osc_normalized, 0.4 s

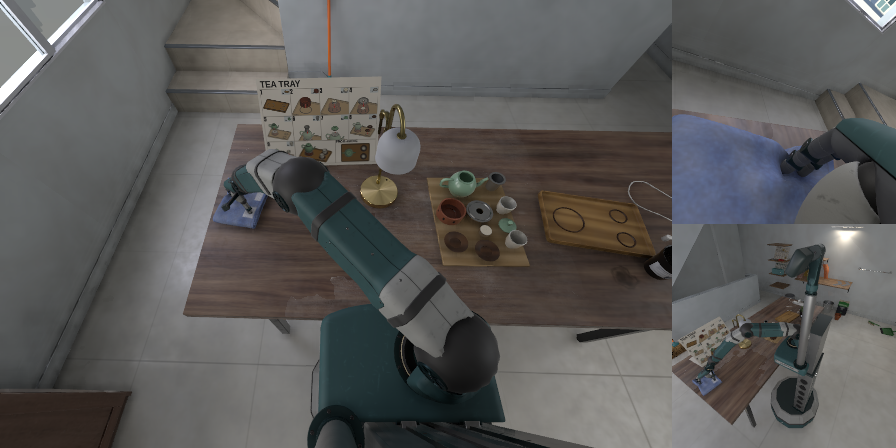R 572 505 25, -2 -2 -100, 73 69 -2, 96, tips 16 -8 122, 20 98 126, 3 109 125. Base. Head 0 60. Camera 6 173 848, 50 0 -87, 0 -100 0

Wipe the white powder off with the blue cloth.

[-0.034, -0.596, 0.001, 0.005, -0.005, -0.162, -0.94, 0.000, 0.000, 0.000, 0.004, 0.003, -0.001, 0.004, -0.009, -0.002, 0.000, 0.000, 0.000, 0.000, 0.000]
